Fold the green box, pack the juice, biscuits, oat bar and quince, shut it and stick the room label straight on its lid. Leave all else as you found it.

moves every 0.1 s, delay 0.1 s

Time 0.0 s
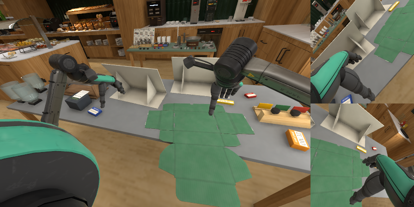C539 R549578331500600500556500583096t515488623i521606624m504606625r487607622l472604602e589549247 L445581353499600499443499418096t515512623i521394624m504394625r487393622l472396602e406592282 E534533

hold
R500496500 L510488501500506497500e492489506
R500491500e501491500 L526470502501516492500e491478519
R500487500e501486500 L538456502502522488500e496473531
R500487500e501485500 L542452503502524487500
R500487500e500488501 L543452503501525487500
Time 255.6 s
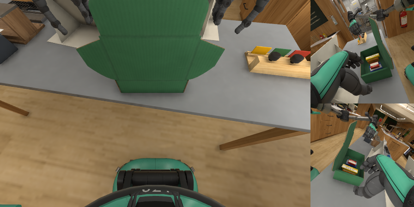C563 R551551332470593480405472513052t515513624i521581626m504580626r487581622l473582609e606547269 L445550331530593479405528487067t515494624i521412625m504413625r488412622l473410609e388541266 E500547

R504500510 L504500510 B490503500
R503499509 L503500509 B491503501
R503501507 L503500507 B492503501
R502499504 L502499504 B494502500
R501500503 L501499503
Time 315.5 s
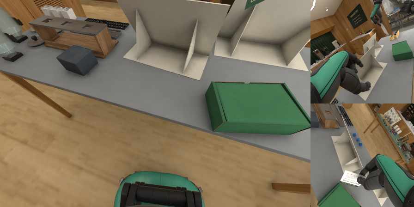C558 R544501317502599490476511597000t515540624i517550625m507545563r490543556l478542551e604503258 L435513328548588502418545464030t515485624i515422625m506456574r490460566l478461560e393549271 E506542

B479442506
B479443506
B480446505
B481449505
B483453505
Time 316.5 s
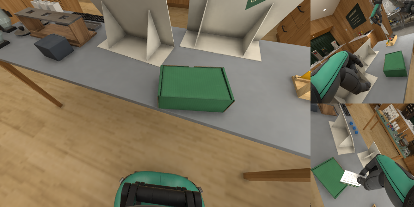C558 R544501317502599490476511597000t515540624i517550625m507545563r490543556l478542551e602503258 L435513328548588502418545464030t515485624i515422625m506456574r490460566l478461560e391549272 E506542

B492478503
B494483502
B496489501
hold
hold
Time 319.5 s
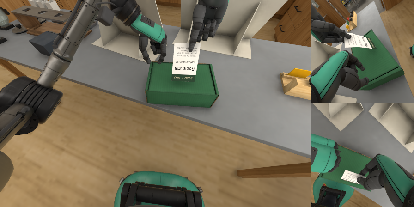C558 R525557328475579443523562575000t516540624i517551625m507545563r490543556l478542551e588523276 L497571333500600500400500507011t514472625i515435625m506456574r490460566l478461560e421563287 E506542

R500509500497499501500e499501501 L500499500
R501518500494499502500
R501522503494499502500
R501520506496499501500
R501518509
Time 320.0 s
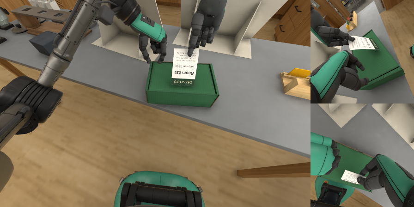C558 R525562328474574438521567572000t516540624i517551625m507545563r490543556l478542551e588525276 L497571333500600500400500507011t514472625i515435625m506456574r490460566l478461560e421563287 E506542

R501516511499500500500 L501500497
R501516511 L502501485
R502517510 L504502473500501500500
R501517508 L507502466
R501518507 L510503466
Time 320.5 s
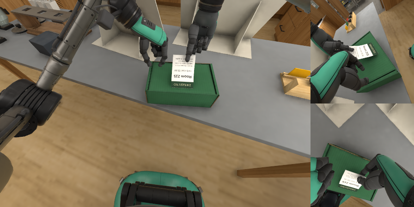C558 R526572333474573436521569570000t516540624i517551625m507545563r490543556l478542551e584530278 L498571325500600501400500508011t514472625i515435625m506456574r490460566l478461560e419566284 E506542

R501519505 L520504472499500500500
R500518504 L530505480
R500512502 L538505488
L539505493
L533508496
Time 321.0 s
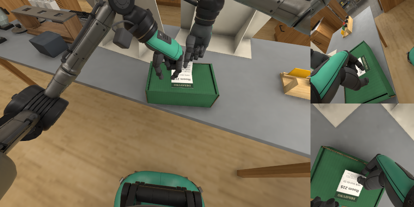C558 R526580336474573436521568570000t516540624i517551625m507545563r490543556l478542551e583533279 L511574314500600500400500508011t514472625i515435625m506456574r490460566l478461560e426569286 E506542

L525511497
Ri502487495 L514514498
L506513499
L501508500
hold
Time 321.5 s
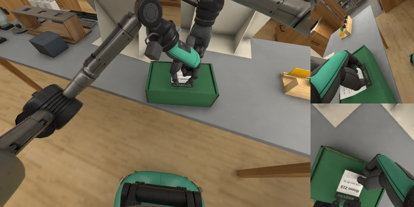C558 R526580336474573437521568570000t516540624i517550625m507545563r490543556l478542551e583533279 L520579314500600500400500507011t514472625i515435625m506456574r490460566l478461560e431571286 E506542

hold
Lt501500500
L500501500
L500503499
L500504499
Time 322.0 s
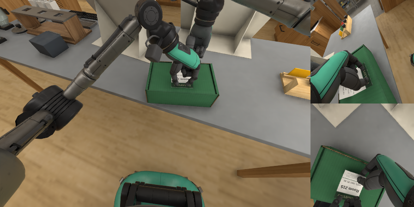C558 R526580336474573437521568570000t516540624i517551625m507545563r490543556l478542551e583533279 L520580314500600500400500507011t515472625i515435625m506456574r490460566l478461560e431571286 E506542

Lt501500499
L500505500
Lt501499500
Lt501499500i499499500
Lt501500500i499500500
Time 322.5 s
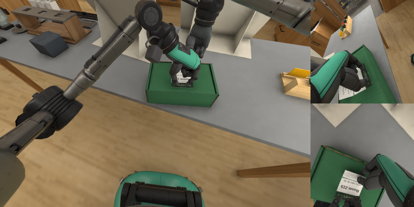C558 R526580336474573437521568570000t516540624i517551625m507545563r490543556l478542551e583533279 L520580314500600500400500507011t515472624i515436625m506456574r490460566l478461560e431571286 E506542

Lt501495499i501505499m500500499r500500499l500499499
Rt503510496i502491496 Lt501492498i501508498m500500497r500500497l501500497
R500499500t501504499i501497499 L499505500l501499497
R500498500t500499500i500501500 Lm500500497r500500497
R500497500i499501500 Lt500500501i500501500m500500497r500500497l501500498
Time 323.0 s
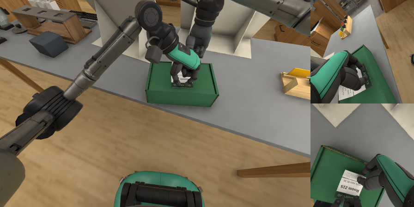C558 R526580336474573437521568570000t516540624i517552626m507545563r490543556l478542551e583533279 L520580314501600500400501507001t516465622i516441624m506456571r490460563l479460557e430571285 E506542

R500497501t500498500i499502500 L498505500t499507502i499494501m500500502r500500502l500500502
R501497501t500497500i499502500 Li499492502m500501504r500500502l500501503
R501497501t500494500i499507499m500500502r500499501l500499501 L499506500t499509502i499492502r500500502
Rt500493500i499510499m500501504r500499502 Lt500510502i499492502m500500502r500500502
Rt499495500i499509498m500499505r500500505l501498505 Lt500510502i499491502
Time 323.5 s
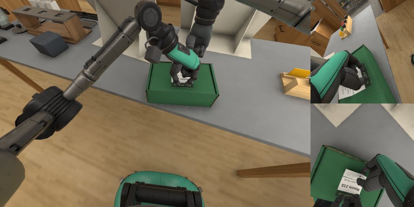C558 R526579335474573436521568570003t516534624i516560625m507545565r490542557l478541551e583533279 L520580314501600500400501507004t515467623i516439624m507457574r490460565l479461559e430571286 E506542

Ri499506499m500498507r500499504l501499504 Lt500510502i499491502
R501501501r500499507 Lt500509502i499491502
Rm500499504l501498503 Lt500509502
Rr500499504
R501500501i500500501m499500502r500500502l500499502 Lt500509502i498491501
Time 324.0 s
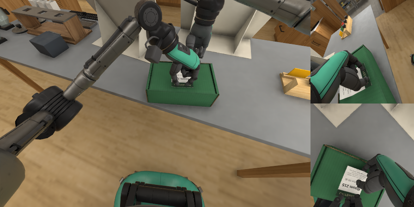C558 R526579335474573437521568570008t515531624i515566624m507543573r490540565l479538557e583533279 L520580314501600500400501507010t515471624i515436625m507457575r490460566l479461559e430571286 E506542

Ri500498501l500500501
Ri500497501 L499507500
Ri500496500l500501501 L499506500i499495501
Li499497501
R500499501i500499500l500501501
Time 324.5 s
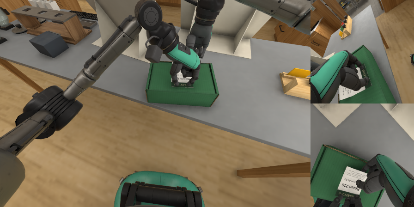C558 R526579335474573437521568570006t515531624i515562625m506543574r490540566l479539559e583533279 L520580314500600500400500507013t515472625i514431626m507456575r490460566l479461559e431571286 E506542

R500498502 Li499498501
R500498502 Li500499500
L499506500
Lt500506501i501500500
Li500501500
Lt500505501
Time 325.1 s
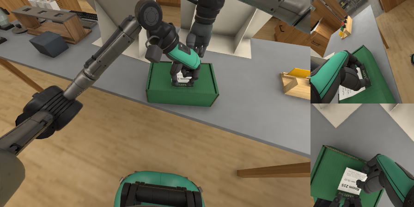C558 R526579336474573437521568570006t515531624i515563626m506543574r490541566l479539559e583533279 L520580314500600500400500507014t515473625i515432626m507456575r490460566l479461559e431571286 E506542

Li500502500
hold
Lt501504501i501503500
Li501503499
Lt501503500i501504499
hold
Lt501503501i500501500
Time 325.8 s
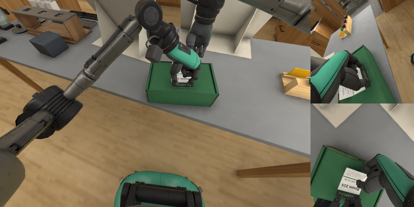C558 R526579336474573437521568570006t515531624i515563626m506543574r490541566l479539559e583533279 L520580314500600500400500507012t515473624i516435625m507456575r490460566l479461559e431571286 E506542

Lt501503501
R499500501 Lt501502501i499500500
R500499507
R501497515
R504493519504496501500 Lt501502500i500499500
R507490517509491502500
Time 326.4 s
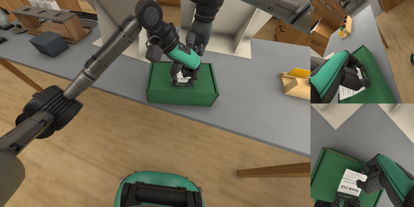C558 R526578340474573437521568570006t515531624i515563626m506543574r490541566l479539559e579532281 L520580314500600500400500507011t515473625i515435625m507456575r490460566l479461559e431571286 E506542

R511487507515486503500 Lt501502500
R513486496520481505500
R514486488523478506500
R514488486524478506500e547502470 Lt501501501
R514491484524478505500
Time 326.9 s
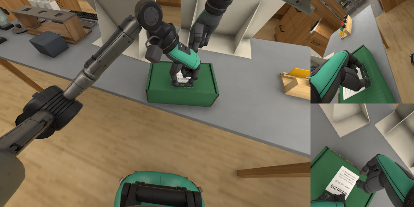C558 R532572340485589457491543590006t515531624i515563626m506543574r490541566l479539559e596532272 L520580314500600500400500507012t515473624i515435625m507456575r490460566l479461559e430571286 E506542

R514496482524477505500
R514503481524477506500
R515507480524477506500
R515510479523477506500 Lt501501500
R515511478523477506500
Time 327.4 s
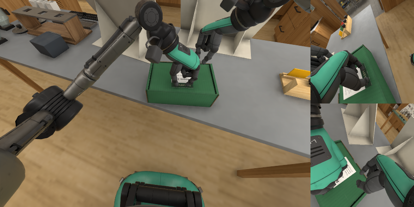C557 R539572333488599490456504590006t515531624i515563626m506543574r490541566l479539559e613537255 L520580314500600500400500507011t515472625i515435625m507456575r490460566l479461559e431571286 E506542

R514513479522478506500
R514514481521480505500
R510515488514487503500
R505515495506494502500
R500512500 Lt501500500
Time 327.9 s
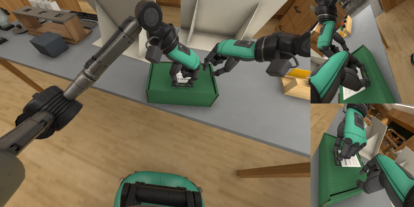C557 R545578325478595521429470563006t515531624i515563626m506543574r490541566l479539559e623542232 L520580314500600500400500507012t515473624i515435625m507456575r490460566l479461559e430571286 E506542

R500506501
hold
Rt500499501 Lt502499501
hold
R500504501
R500506501 L500506500
R500508501
